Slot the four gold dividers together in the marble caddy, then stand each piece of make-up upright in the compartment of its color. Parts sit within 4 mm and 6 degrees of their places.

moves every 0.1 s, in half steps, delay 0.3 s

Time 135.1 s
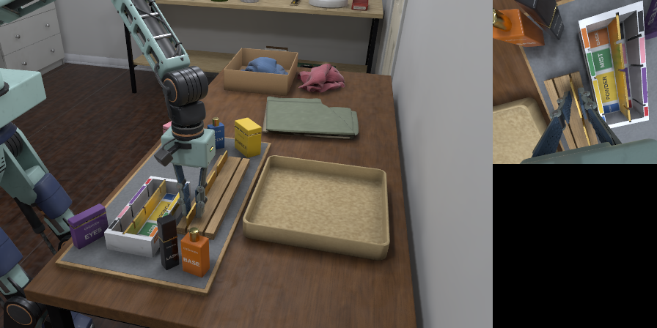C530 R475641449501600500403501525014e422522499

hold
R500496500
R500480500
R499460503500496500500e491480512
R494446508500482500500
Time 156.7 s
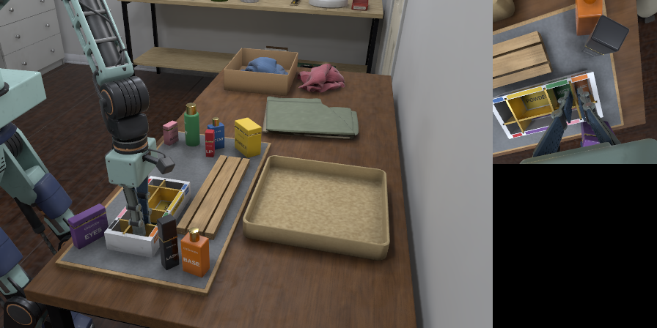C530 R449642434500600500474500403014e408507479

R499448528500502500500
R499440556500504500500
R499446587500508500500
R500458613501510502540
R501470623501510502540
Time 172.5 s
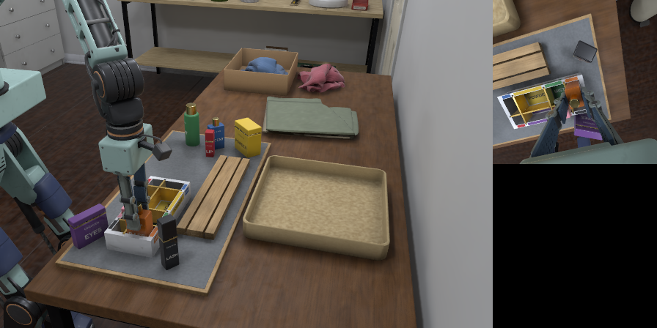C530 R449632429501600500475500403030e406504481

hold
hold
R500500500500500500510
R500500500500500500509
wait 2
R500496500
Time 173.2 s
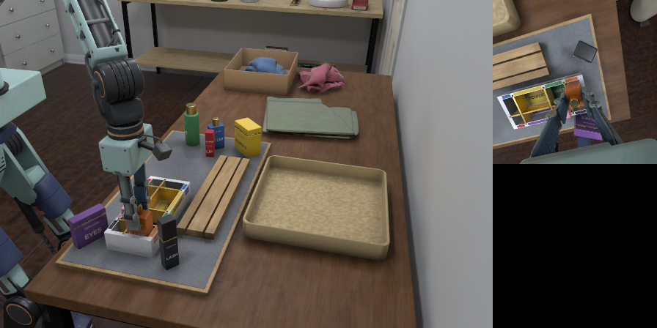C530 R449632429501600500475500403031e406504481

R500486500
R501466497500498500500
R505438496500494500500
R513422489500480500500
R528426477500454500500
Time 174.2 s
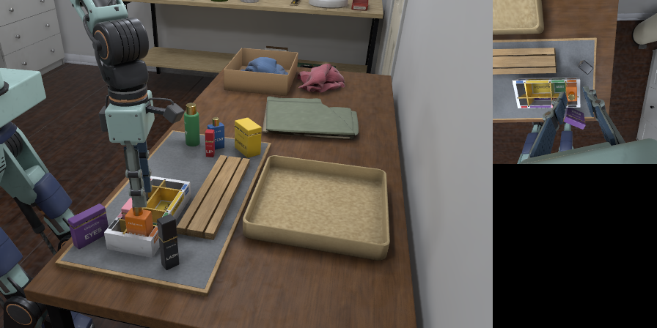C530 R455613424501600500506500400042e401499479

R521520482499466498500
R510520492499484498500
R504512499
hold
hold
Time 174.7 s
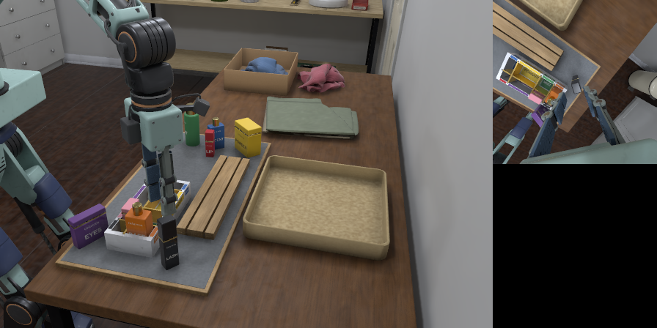C530 R465613415500600501558501419043e404508469

R499516498
R501532497
R502542499
R500538500497500499500e514514504
R498530501
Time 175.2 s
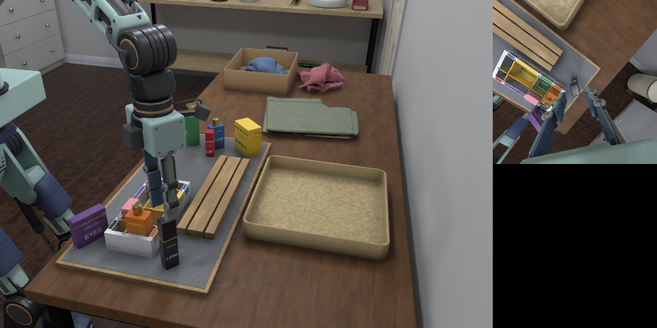C530 R466615415500600500560500420043e405510468

R501520502500500500474
hold
hold
hold
R500500500
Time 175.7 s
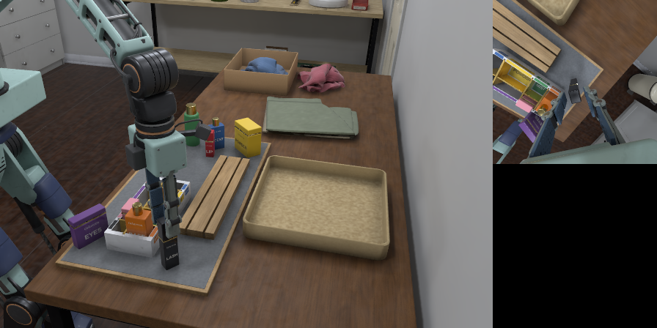C530 R466624415500600500560500420043e408513468

hold
R500498500
R500486500
R498470501
R493444505500496500500
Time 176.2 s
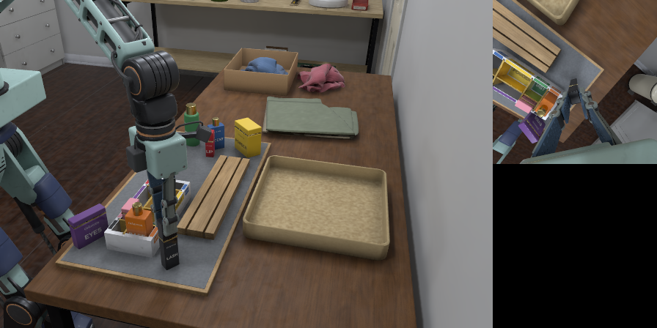C530 R466624415500600500560500420021e408514468

R486420509500490500500
R471400519500480500500
R453398529500468500500
R432406541500452500500
R416428549501442502500
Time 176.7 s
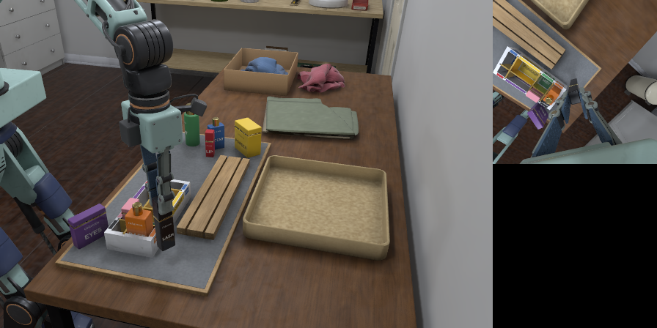C530 R464610416501600500564499423021e404507470

R413480554501438502500
R424534548501444502500
R447572531501462504500
R476580515501482502500
R493566505501492502500
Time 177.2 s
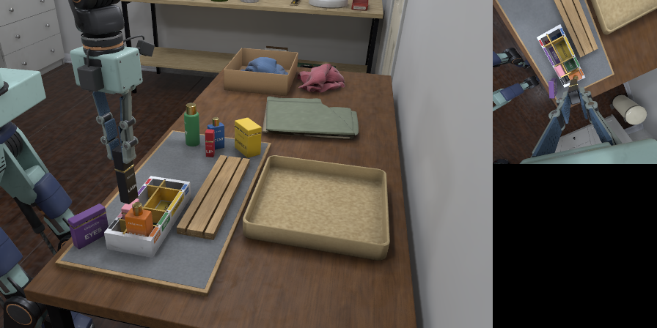C530 R444595429502600499592498462021e384486479

R499542503
R500518500
hold
hold
hold
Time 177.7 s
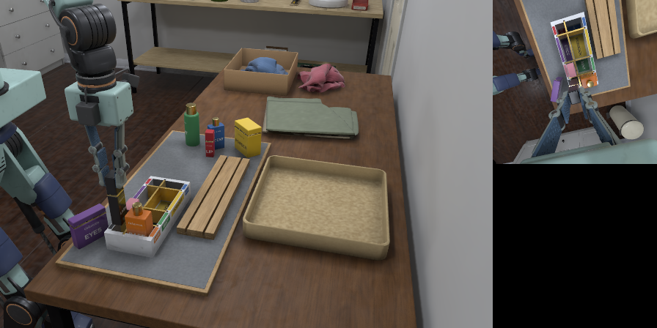C530 R439611432500600500597500475021e385487477

R500506500
R502516499500502500500
R502524499
R500526500e515510499
R500528500
R501530502499500498500
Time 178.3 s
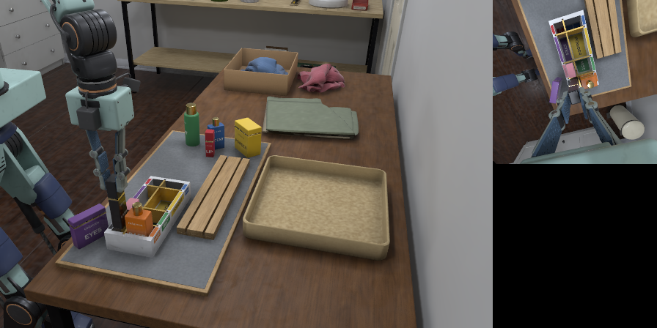C530 R439613432500600500597500474021e386488476

R500528500
R499522498
R500516500
R500512500
R500506500
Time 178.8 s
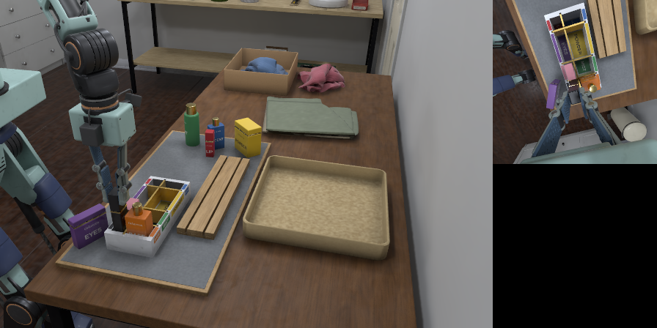C530 R439621432501600500596499474021e389491475

hold
hold
R500500500
hold
hold
hold
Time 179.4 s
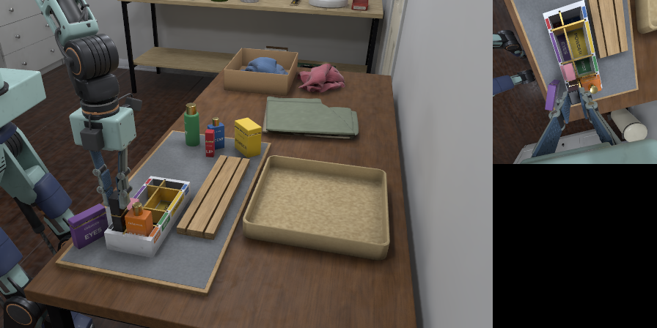C530 R439622431501600500596499474021e390492474

R500500500500500500510
R500500500500500500509
hold
hold
R500496500
R500486500
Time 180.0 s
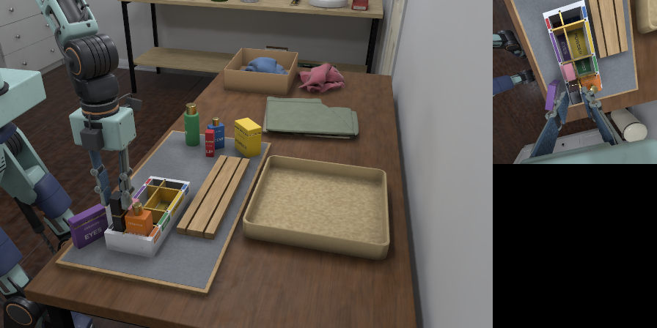C530 R439622431501600500596499474030e390492474

R496468501500502500500
R488446502500510500500
R468444505500526500500
R434476511501550502500
R417518512501562502512
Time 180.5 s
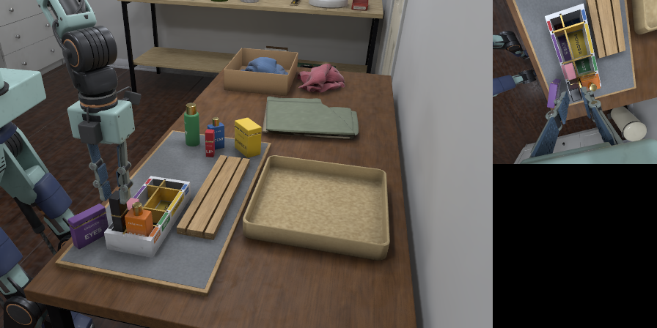C530 R439618432501600500596499472030e389490475

R438554509500550500500
R462566505500532500500
R484552502
R494532500501504502500
R500514500
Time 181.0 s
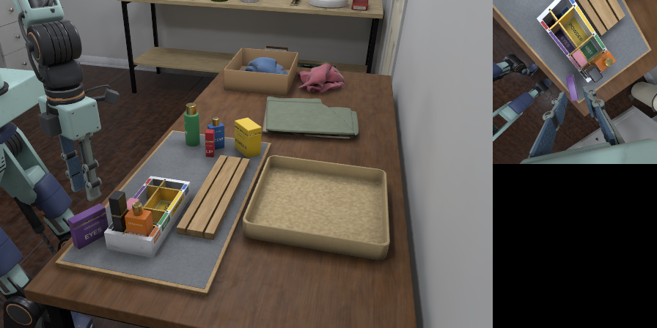C530 R423619434501600499576499436042e382484479

R500504500500500500500
hold
R500498500
hold
hold
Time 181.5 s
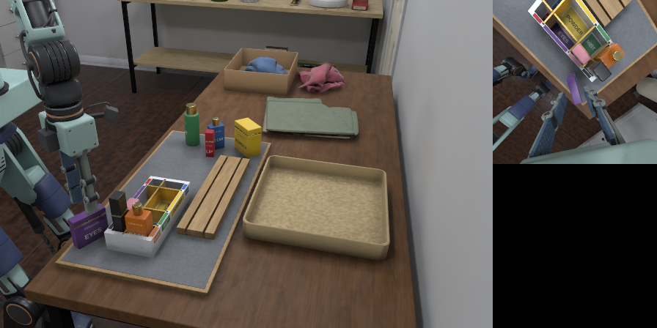C530 R422625434500600500574500433042e385487477

R500514500
R500532500
R500540500
R500540500
R500532500
R500522500500500500475
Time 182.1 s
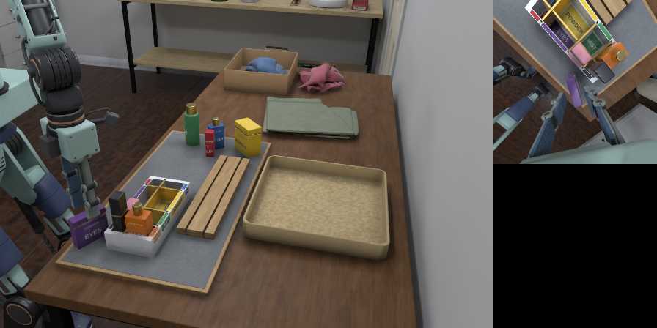C530 R422630434500600500574500433042e386489475

R500512500
hold
hold
hold
hold
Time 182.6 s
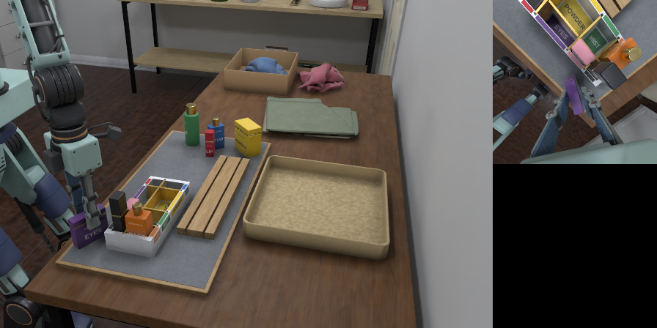C530 R422636434500600500574500433024e390493472

R500498500500500500495
R500488500
R500472500
R505446507500498500500e481472530
R514426516500492500500e472464542
R537420538500480500500e473466550
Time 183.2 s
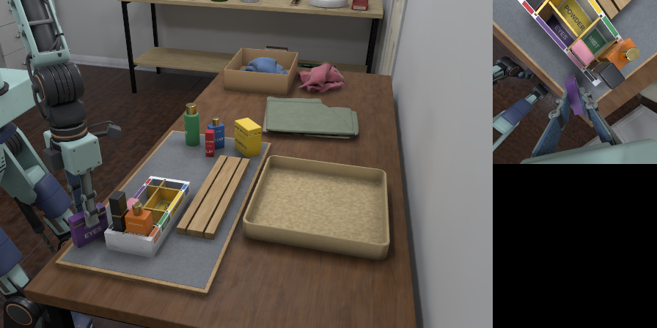C530 R422634434500600500574500433021e390492472

R562428561500466500500
R579444580501456502500
R584464587501454502500
R572502572500460500500
R558538556501468497500
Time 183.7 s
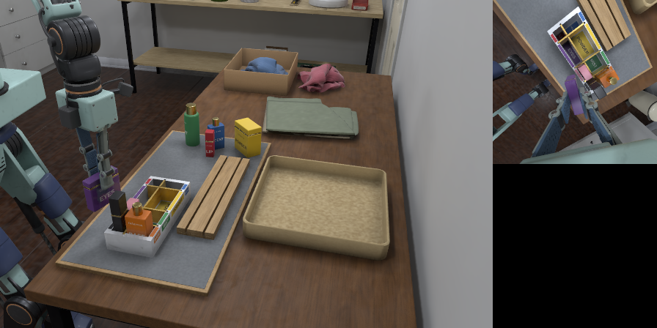C530 R432616444501600500585499448021e383484483

R532550531501482497500
R511540513
R501522504
R500508500
hold
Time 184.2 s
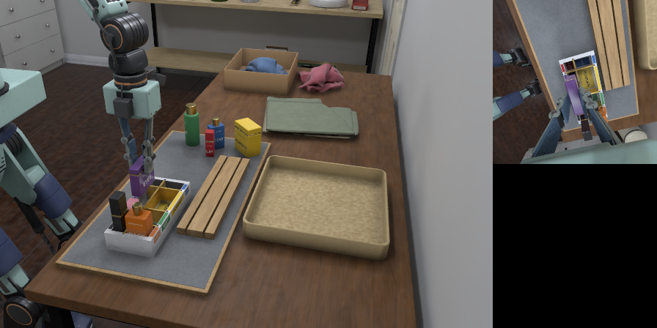C530 R447621459500600500597500474021e391487488

hold
R497506499
R497514497500498500500
R497522499
R500526500
R500530500
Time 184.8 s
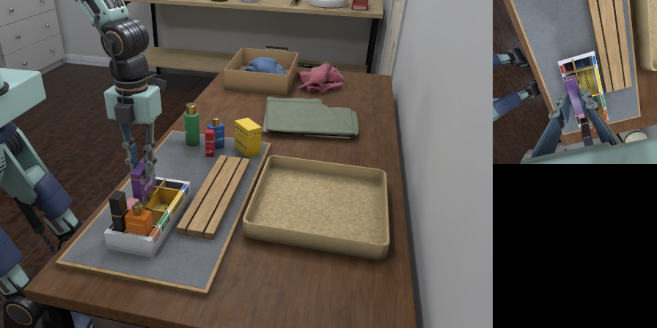C530 R447623459501600500596499474021e392489487

R500530500
R500526500
R500522500
R500516500
R500512500
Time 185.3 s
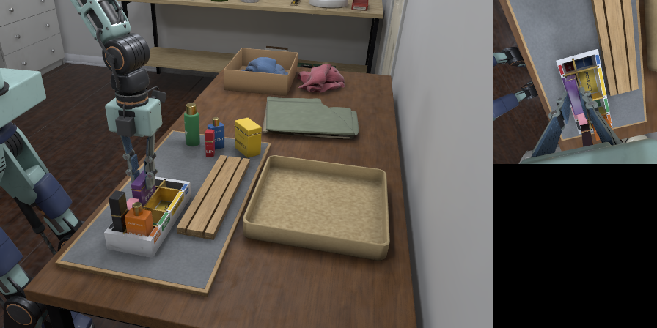C530 R446630459501600500597499475021e396492485

R500506500
hold
hold
R500502500500500500510
R500502500500500500508
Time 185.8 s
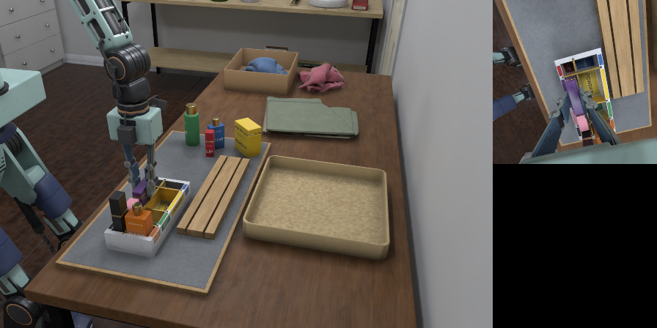C530 R446634459501600500597499475021e398494484

hold
hold
R500490500
R499476498
R503458509
R512442528
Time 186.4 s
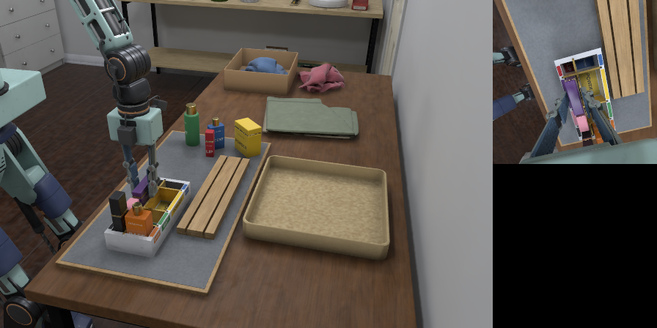C530 R446634459500600500597500475030e398494484

R529444558500498500500
R545468590501496502500e506492553
R557486613501494502513e521504558
R559492619500494500500e522510556
R557490618500494500500e521512554
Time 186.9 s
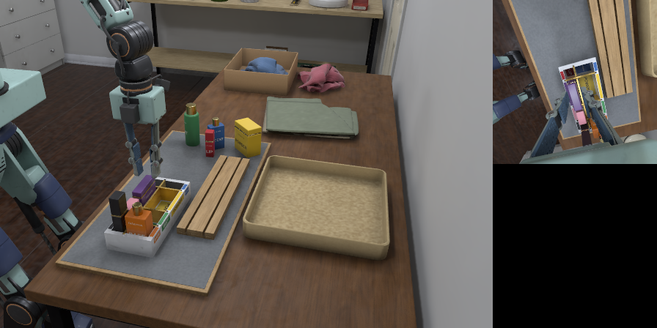C530 R449623465501600500597499475030e393489489

R556492616502494499500e522516551
R559494619502494499500
R556496616500494500500
R553500607500494500500
R547508598502496499500
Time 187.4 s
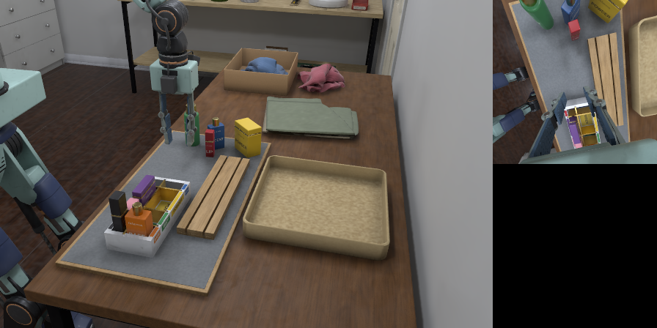C530 R465620496500600500598500480043e399492504

R537516574
R522520545501498497500
R509518520
hold
hold
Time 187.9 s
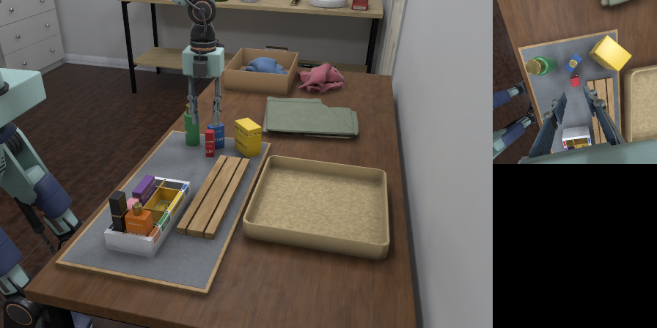C530 R478621523499600500599501484043e407500516

hold
R500500500
R500504500
R502518499
R501532497501502502500
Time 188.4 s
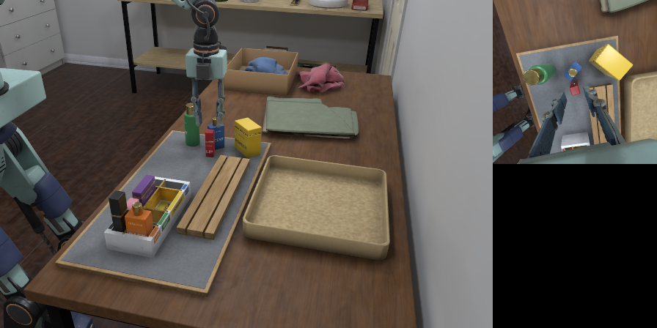C530 R479623526501600500599499485043e408502517

R501540497
R500540500
R500530500
R500520500499500498475
hold
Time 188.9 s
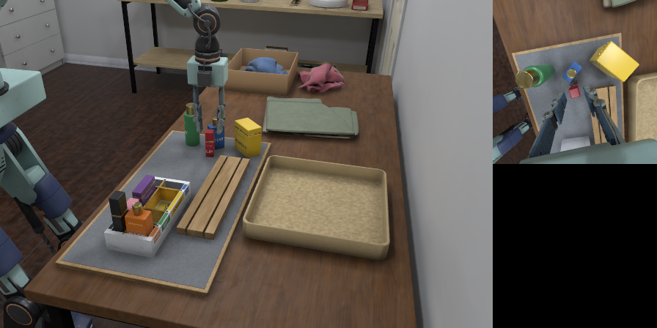C530 R480629526500600500599500484043e411505517

hold
hold
R500500500
hold
R499498498
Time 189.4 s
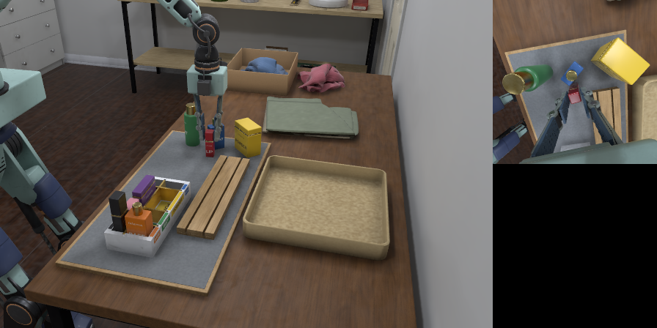C530 R479634526500600500599500484023e412507518

R498488494
R493476486
R482466466500502500500
R467462444501504502500
R454462419501504502500
R446464402500506500500e459452462
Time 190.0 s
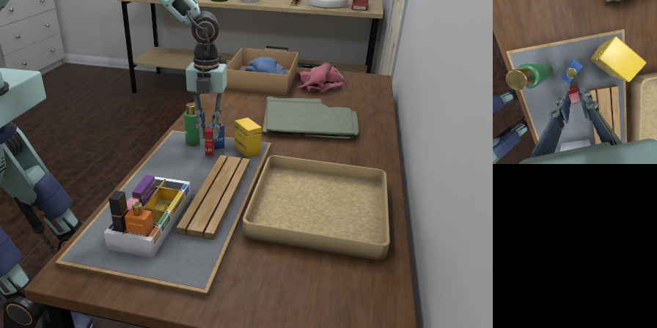C530 R479631524501600500599499484022e411505517

R444470395498506501500
R442474395499506503500
R441478394499504503500
R442482397499504503500
R448492408498506501500
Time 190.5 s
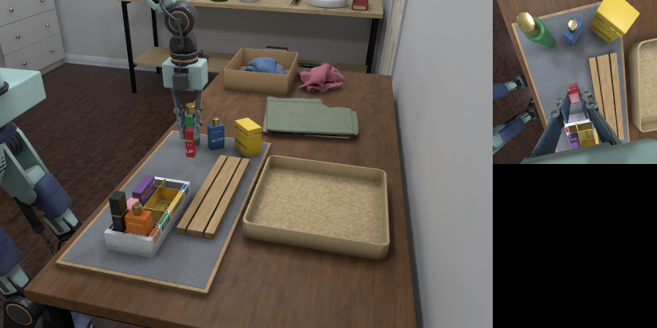C530 R467622503501600500598499480022e401493507

R458500424
R471510449500502500500
R486514471501502502500
R494512489
R499504498498500501500
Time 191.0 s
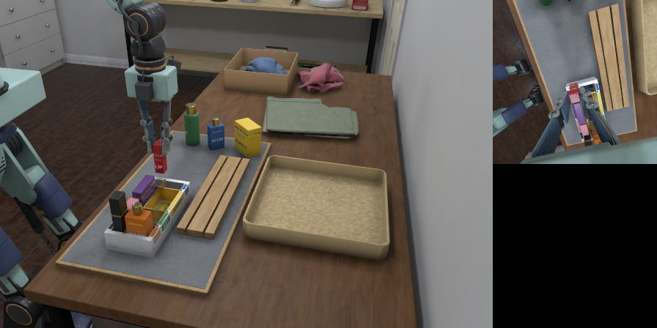C530 R452618477501600500597499475022e392486495

R500500500
hold
hold
hold
R500506500
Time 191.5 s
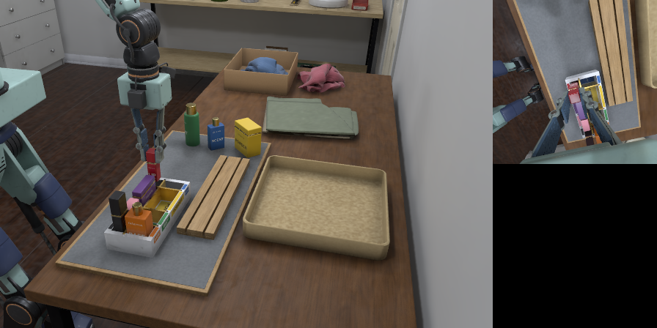C530 R450621473500600500597500475022e392487494

R500514500
R500522500
R500528500
R500530500
R500530500
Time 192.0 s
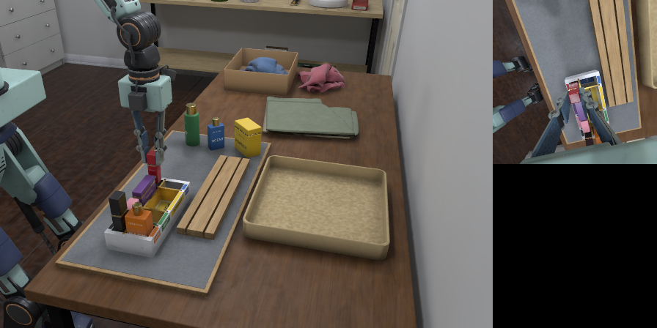C530 R450622473500600500597500475022e393488493

R498526501
R500520500501500497500
R500516500
R500514500
hold
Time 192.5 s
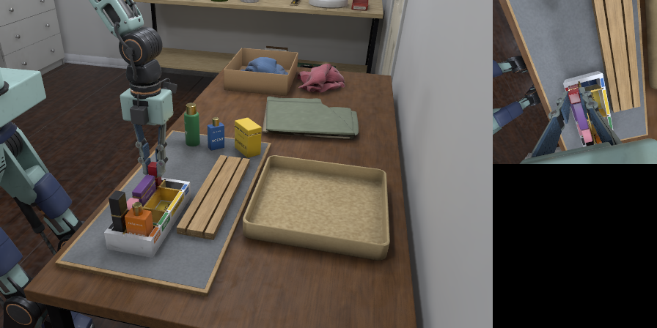C530 R450630473500600500597500475022e397491492

hold
R500500500
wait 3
R500500500500500500510
R500500500500500500509
hold
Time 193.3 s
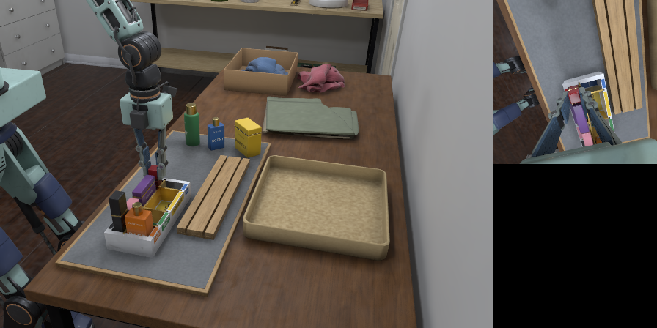C530 R450632473501600500597499475022e398492491

hold
R500496500
R500484500
R503466508500502500500
R510446522500508500500
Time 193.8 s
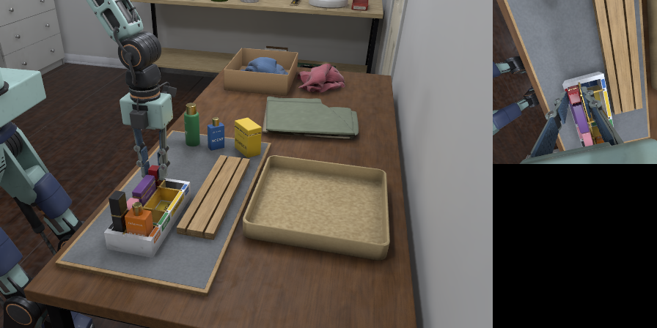C530 R450632473501600500597499475031e398492491

R522440545500516500500
R540458577501528502500
R554478604501538502512
R558488617499542503500
R557488613500542500500
